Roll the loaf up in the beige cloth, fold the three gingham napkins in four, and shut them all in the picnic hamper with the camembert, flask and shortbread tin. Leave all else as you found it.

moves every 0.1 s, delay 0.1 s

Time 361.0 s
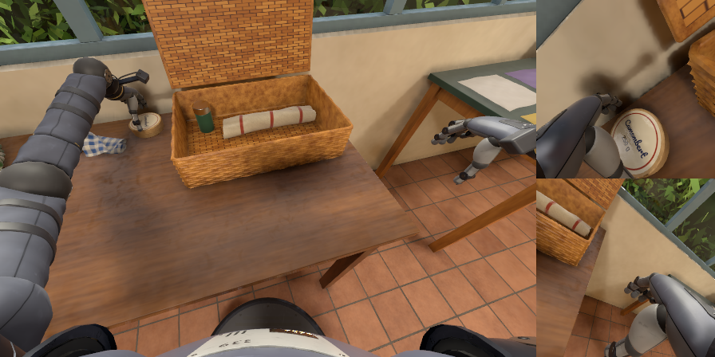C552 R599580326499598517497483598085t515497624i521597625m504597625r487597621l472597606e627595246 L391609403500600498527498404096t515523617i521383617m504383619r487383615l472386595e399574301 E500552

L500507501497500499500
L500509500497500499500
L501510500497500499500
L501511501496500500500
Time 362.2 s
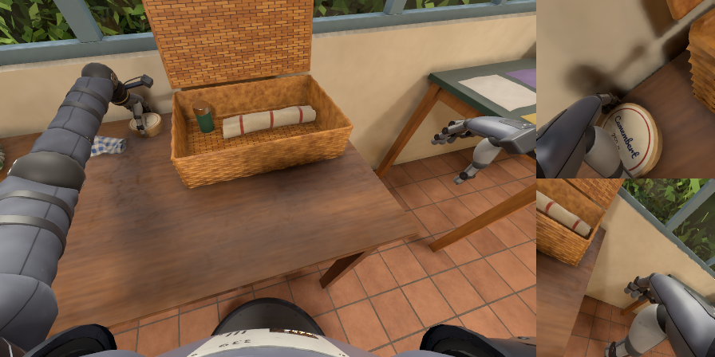C552 R599580326499599517497483598085t515497624i521597625m504597625r487597621l472597606e627595246 L391616403503599490526489404096t515523617i521383617m504383619r487383615l472386595e405572305 E500552

Li500512506m500512505r500511506l500511507
Lt500489503i500503501m500511502r500513503l500511506
Lt501498501i500500499m500510501r500512501l500507504
Lt501494502i500503501m500502501r500504500l501500500
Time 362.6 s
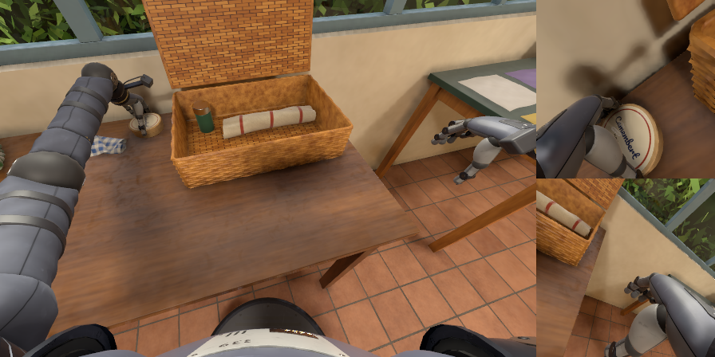C552 R599580326499598517497483598085t515497624i521597625m504597625r487597621l472597606e627595246 L391616403503599490526490404096t514515622i521391622m504395625r487395622l472400604e405572305 E500552

Lt500485504i500509503m500504501l500497499
Lt499474505i500512504m500506501
Lt499473505i500512504m500508501r501503500
hold
Lr501504501
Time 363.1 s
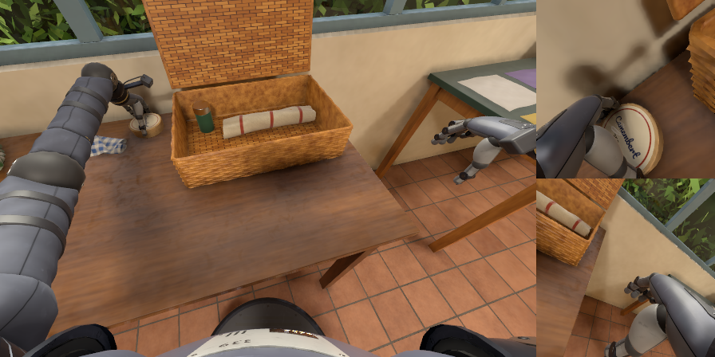C552 R599580326499598517497483598085t515497624i521597625m504597625r487597621l472597606e627595247 L391615403503599490526489404096t515514622i521392623m504396625r487399621l472400605e405572305 E500552

Li499513504r501502501
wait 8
L501501499
L502501497
L504501495
